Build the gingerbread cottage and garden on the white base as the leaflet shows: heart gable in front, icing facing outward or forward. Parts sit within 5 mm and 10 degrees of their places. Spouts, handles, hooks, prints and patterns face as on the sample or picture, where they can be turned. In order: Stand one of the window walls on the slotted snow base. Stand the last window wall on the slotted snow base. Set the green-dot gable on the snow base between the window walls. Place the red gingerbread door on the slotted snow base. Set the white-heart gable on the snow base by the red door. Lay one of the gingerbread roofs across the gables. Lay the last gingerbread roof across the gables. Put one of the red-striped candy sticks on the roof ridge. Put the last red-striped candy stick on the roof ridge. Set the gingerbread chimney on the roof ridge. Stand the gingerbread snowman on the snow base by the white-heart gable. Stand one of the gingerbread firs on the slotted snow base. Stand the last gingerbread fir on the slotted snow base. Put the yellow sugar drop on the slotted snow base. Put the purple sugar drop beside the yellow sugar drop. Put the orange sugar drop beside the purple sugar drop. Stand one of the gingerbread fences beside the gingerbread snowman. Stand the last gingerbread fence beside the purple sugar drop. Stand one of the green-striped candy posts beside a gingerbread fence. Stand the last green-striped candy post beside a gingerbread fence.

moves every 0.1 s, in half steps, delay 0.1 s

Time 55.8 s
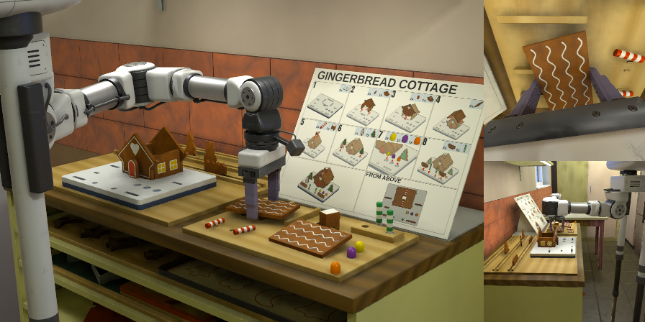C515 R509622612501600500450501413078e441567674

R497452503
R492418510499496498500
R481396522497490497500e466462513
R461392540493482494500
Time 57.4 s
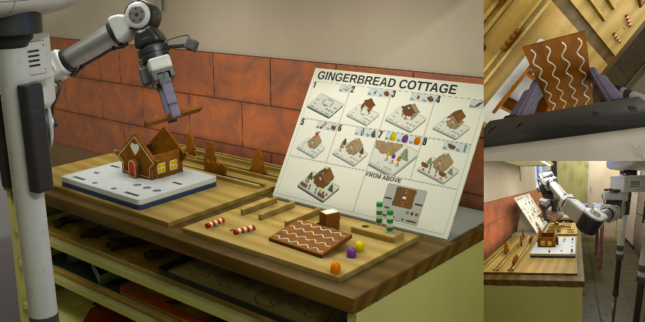C515 R463585659528593474517469407078e363574678

R413482589471466498500e420492455
R418490587471466500500e430482457
R425500577472466502500
R447522557472470502500
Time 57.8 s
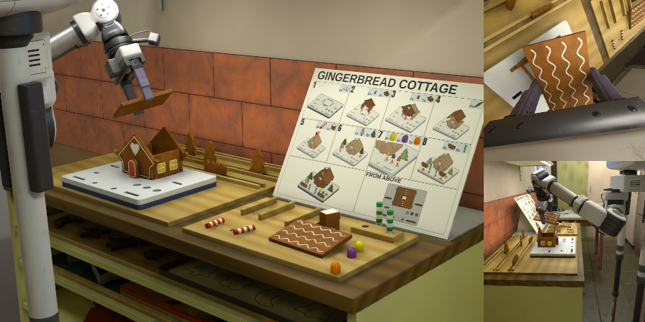C515 R442581681539584463542448426078e346574669

R473544532477476502500
R502564504486484502500
R522572481492490501500
R528562474496496500500
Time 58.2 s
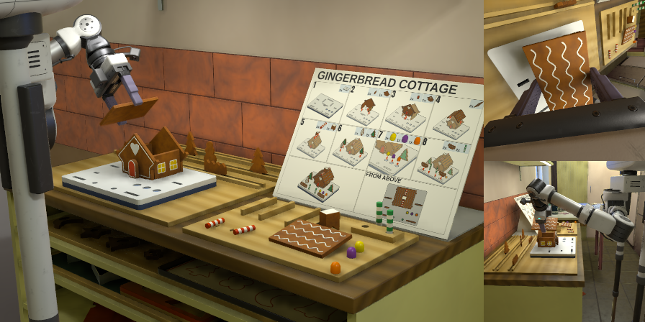C515 R435587689545578457553438443078e341580665

R523542479
R512520488500500500500
R505506496
hold
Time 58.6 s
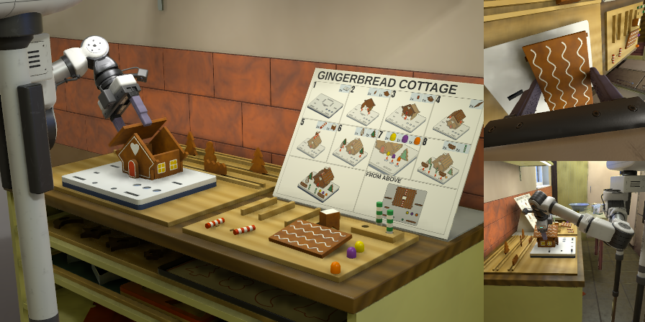C515 R440599684546577456555436446078e341586664

hold
R500502500
R502506499
R503508497
R505506496
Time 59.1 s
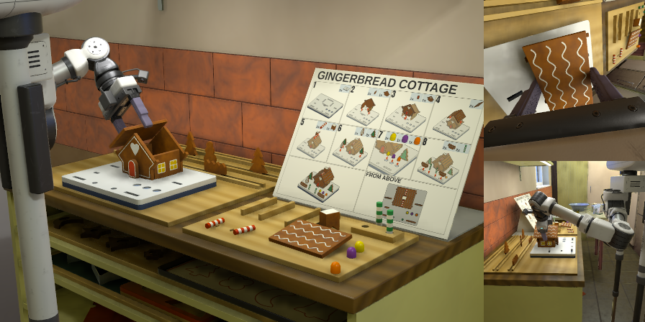C515 R440600684546577456555436446078e341587664

R505504496
R503506497
R503506497
R503506497
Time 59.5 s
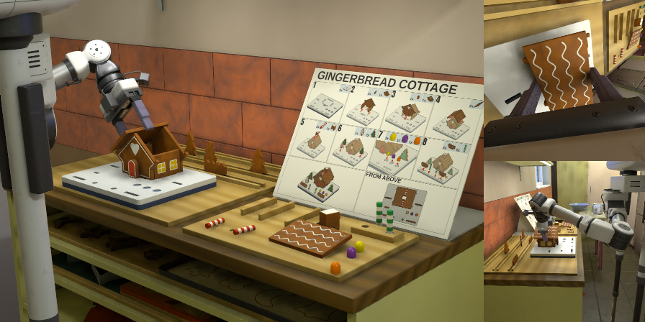C515 R441601683546577456555436446078e341587664

R504504498
R502502499
hold
hold
R500500500500500500512
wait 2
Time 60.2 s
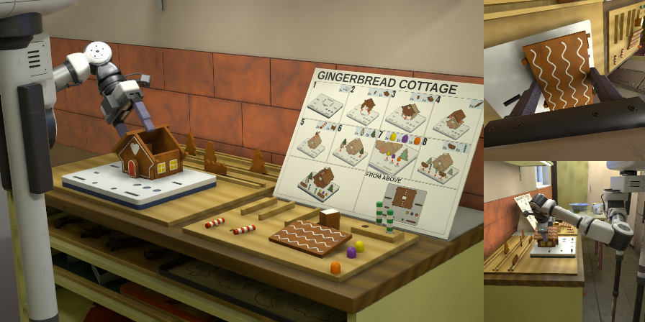C515 R441602683546577456555436446078e341588664

hold
hold
hold
hold
hold
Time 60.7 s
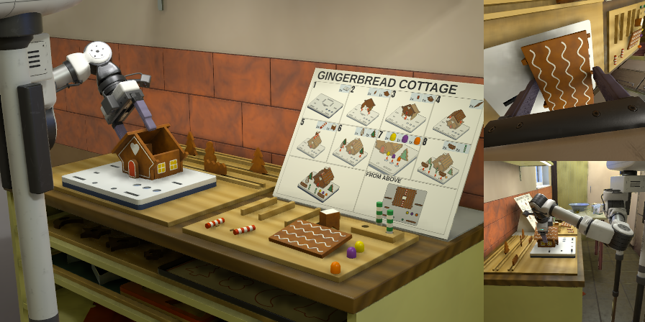C515 R441602683546577456555436446090e341588664

R489484509
R476466515
R458456508
R440458489
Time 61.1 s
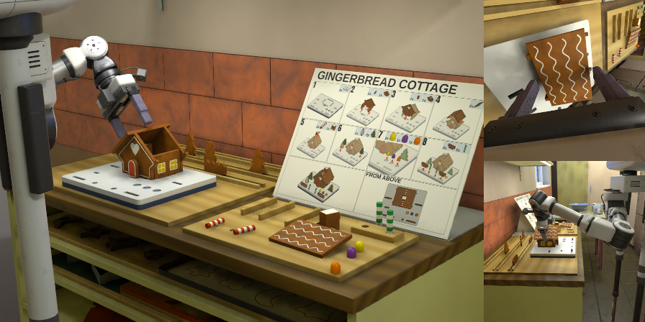C515 R439598684546577456555436446090e341586664

R423470456
R414486427
R429508416
R451524419
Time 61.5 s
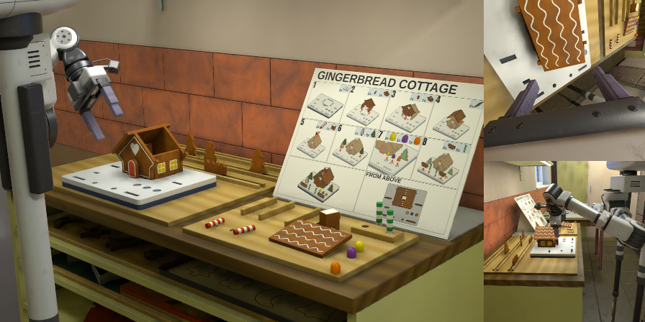C515 R422592674546577456555436446090e330586654

R479532439
R499528463
R506518484
R504508494
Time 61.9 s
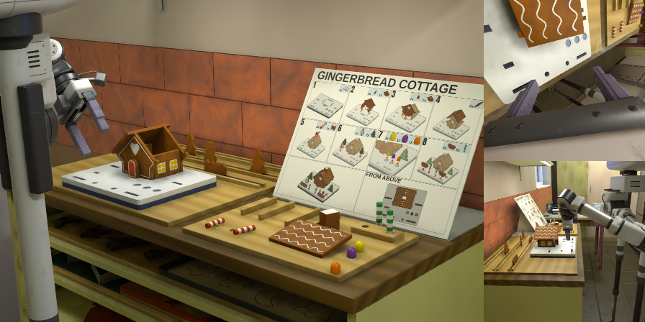C515 R418598663546577456555436446090e323592643

hold
R500500500
B499499500
B492495500
B479487500
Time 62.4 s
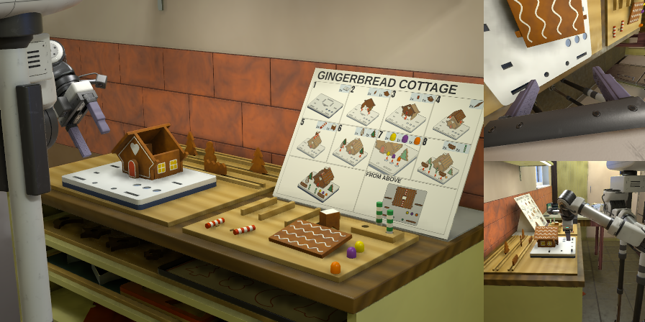C515 R418598663546577456555436446090e323592642

B466479500
B460474500
B461475501
B471481501
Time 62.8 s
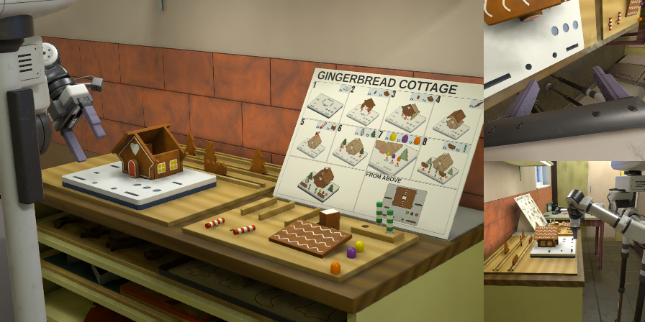C515 R418598649546577456555436446090e323592628

B485491500
hold
hold
hold
